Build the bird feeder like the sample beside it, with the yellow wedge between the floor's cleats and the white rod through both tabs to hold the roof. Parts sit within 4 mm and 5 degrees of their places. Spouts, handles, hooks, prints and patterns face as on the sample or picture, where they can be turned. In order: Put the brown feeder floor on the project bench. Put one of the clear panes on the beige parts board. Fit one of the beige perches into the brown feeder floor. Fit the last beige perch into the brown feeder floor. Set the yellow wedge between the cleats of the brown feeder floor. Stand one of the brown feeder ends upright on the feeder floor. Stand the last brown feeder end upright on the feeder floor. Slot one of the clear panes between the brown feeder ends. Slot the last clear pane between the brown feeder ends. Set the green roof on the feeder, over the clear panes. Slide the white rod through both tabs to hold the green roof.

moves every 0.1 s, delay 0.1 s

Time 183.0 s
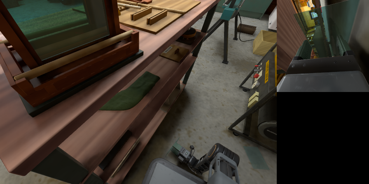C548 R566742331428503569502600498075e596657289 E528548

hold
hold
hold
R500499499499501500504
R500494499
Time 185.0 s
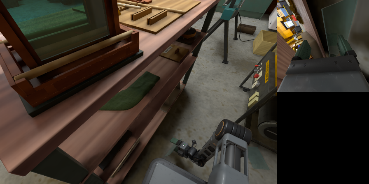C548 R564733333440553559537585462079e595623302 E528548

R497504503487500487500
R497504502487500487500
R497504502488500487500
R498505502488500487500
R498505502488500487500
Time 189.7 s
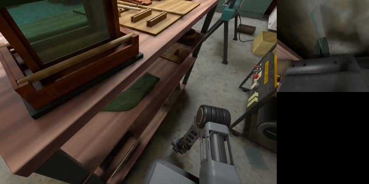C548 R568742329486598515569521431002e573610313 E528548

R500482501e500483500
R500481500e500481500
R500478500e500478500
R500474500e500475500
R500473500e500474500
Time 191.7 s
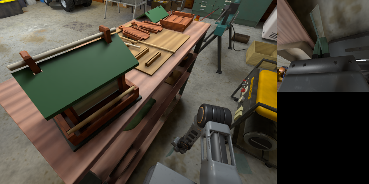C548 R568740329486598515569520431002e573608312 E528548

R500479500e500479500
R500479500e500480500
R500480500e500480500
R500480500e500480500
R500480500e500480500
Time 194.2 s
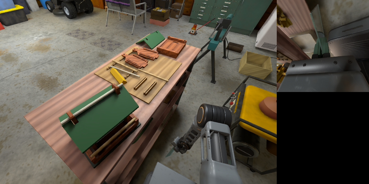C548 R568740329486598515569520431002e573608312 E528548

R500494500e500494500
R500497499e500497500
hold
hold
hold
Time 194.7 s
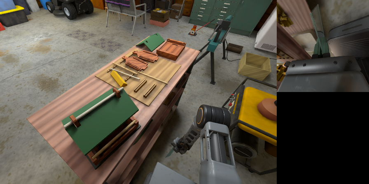C548 R568742329486598515569520431002e573610313 E528548

hold
R500494504501500501500
R501487509502500501500
R501476515504500502500
R501466520506499503500
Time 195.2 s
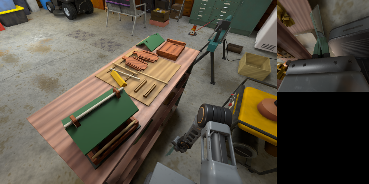C548 R568739331485597517569522431002e573608312 E528548

R501457522507499505500
R500451523507499505500
R499448521507498506500
R498447518506497506500
R498445514505497506500
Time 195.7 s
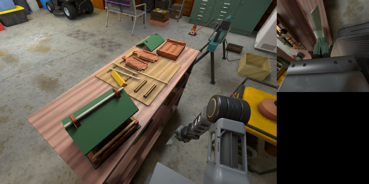C548 R568714342476593528568537437002e574589307 E528548

R497445510504497505500
R496444506503496505500
R495444502502496505500
R495445498500496505500
R495445494499495504500
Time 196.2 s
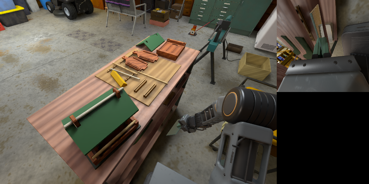C548 R566685345466589531568546443002e572568295 E528548

R497445490497495502500
R498446487495495499500
R500447484493496497500
R502448483491497495500
R506448484490498491500
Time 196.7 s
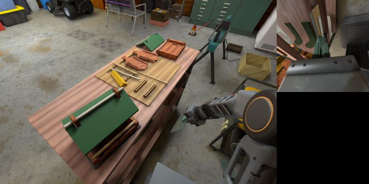C548 R565656338465591520573541445002e566550277 E528548

R509447488489500488500
R511448495490502486500
R511449503491504484500
R507451515493505484500
R501452525495506485500
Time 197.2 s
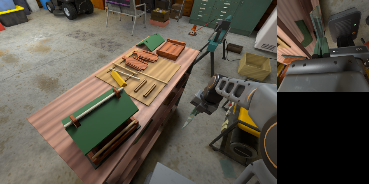C548 R571629335489599504577511437002e558542261 E528548

R493457533497506487500
R485465537498505491500
R477473540499503494500
R470480541500501497500
R463487540
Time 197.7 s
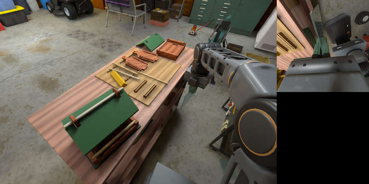C548 R564610353507600499572494431002e555545269 E528548

R460493538500498501500
R456499534500497502500
R453503531499496503500
R451507526499495505500
R451511523498495505500
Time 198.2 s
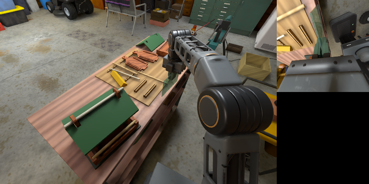C548 R541608371505600498575495434002e548556287 E528548

R453512518498495505500
R459512513499495505500
R471509508499496504500
R482506505499497502500
R491503502
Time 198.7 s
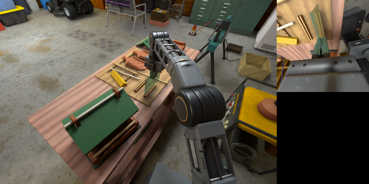C548 R521613379498600495580499441002e540569298 E528548

hold
hold
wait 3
R501500500
R501499500
R501499500
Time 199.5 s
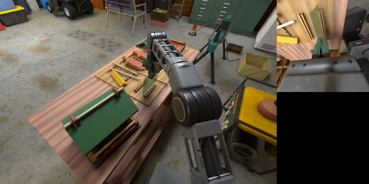C548 R520614379497600495581499441002e539570299 E528548

hold
hold
R501501500
R501503500501500501500
R501505500
R500505500
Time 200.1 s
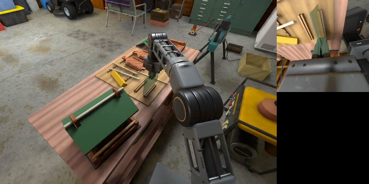C548 R520615379497600496581500441002e539570299 E528548

R500506500
R500506500
R500505500
R500505500500500499500
R499505499501500499500
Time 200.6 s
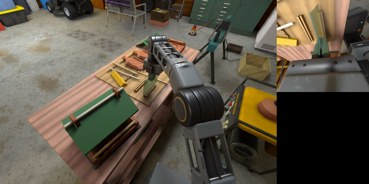C548 R520618379497600496581500441002e539569299 E528548

R499505499
R499505499502500499500
R500506499
R499505499502500499500
R500504499502500499500
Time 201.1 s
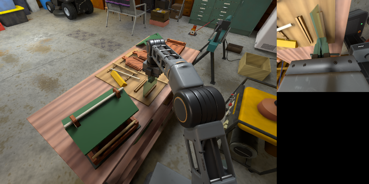C548 R520621379498600498581500441002e539568297 E528548

R499505499
R500506499
R500505500
hold
hold
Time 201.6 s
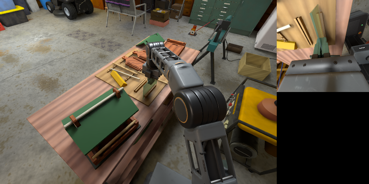C548 R520623379499600500581501441002e539567297 E528548

hold
R500500499500500500500
R500500500500500500516
R501500500
hold
hold
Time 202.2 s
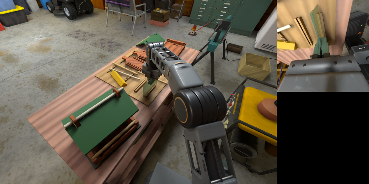C548 R520623378500600500581500441002e539567297 E528548

hold
hold
hold
hold
hold
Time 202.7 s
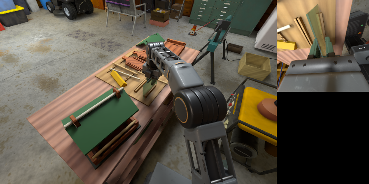C548 R520623378499600500581500441018e539567297 E528548

hold
R500493500500500500512
R501485500
R501473499500500501500
R503464498
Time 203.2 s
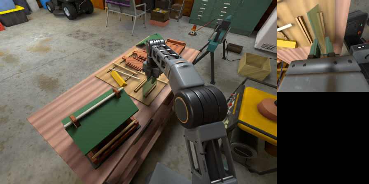C548 R520619378499600500581500441020e539567296 E528548

R510463493500498500500
R520471486500496500540
R533485476500494500540
R542496470500492500540
R546502467500492500500
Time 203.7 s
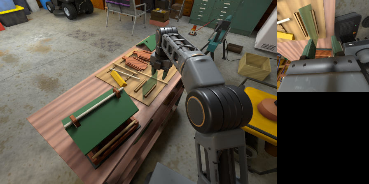C548 R530606371499600500585501447052e543559289 E528548

R546504466500491500500
R547509466500491500500
R546514468500491500500
R544521470500490500500
R541528473499490500500
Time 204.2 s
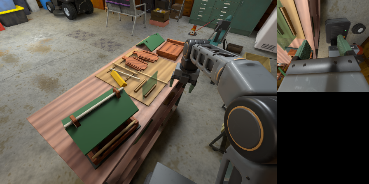C548 R554611353498600500592502462079e552546272 E528548

R537535476499490500500
R534542480500490500500
R530545483500491499500
R527549486500491499500
R525551488500491500500
